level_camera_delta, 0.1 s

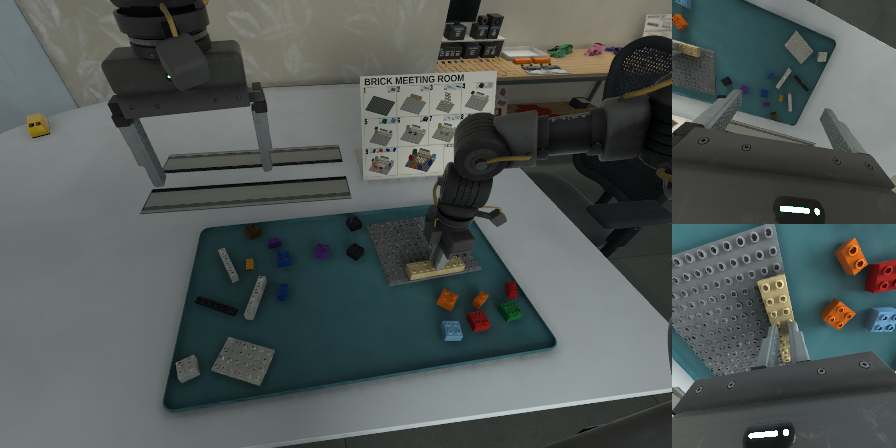R 225 533 430, 0 100 0, 20 0 -98, 14. L -142 200 300, 0 100 0, -97 0 -25, 110. Base. Camera 582, 0 70 72, 100 0 0

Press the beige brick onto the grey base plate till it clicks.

R500517500500500500499 L500501501 B500500500
